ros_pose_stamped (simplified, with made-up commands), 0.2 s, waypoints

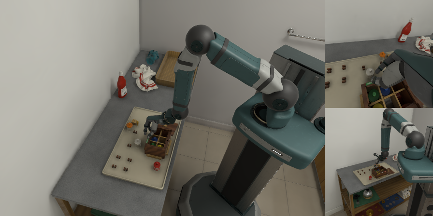R 318 -406 113, 49 4 -87, -15 -98 -13, 5, tips 15 33 124, 15 61 126, 6 44 74. Base. Camera 810 160 1047, -51 -49 -70, -74 67 6
pose: {position: {x: 0.3184, y: -0.4055, z: 0.1132}, orientation: {x: -0.963, y: 0.090, z: -0.251, w: 0.044}}
gripper: {position: 0.0049}
thumb: {thumb_x: 0.0154, thumb_y: 0.0325, thumb_z: 0.1240}
index: {index_x: 0.0154, index_y: 0.0610, index_z: 0.1257}
middle: {middle_x: 0.0063, middle_y: 0.0439, middle_z: 0.0741}
base: {forward: 0.0000, left: 0.0000, turn_left: 0.000}

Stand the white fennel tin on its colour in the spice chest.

pose: {position: {x: 0.3348, y: -0.4381, z: 0.1105}, orientation: {x: -0.966, y: 0.083, z: -0.238, w: 0.051}}
gripper: {position: 0.0051}
thumb: {thumb_x: 0.0158, thumb_y: 0.0326, thumb_z: 0.1241}
index: {index_x: 0.0152, index_y: 0.0609, index_z: 0.1257}
middle: {middle_x: 0.0063, middle_y: 0.0439, middle_z: 0.0742}
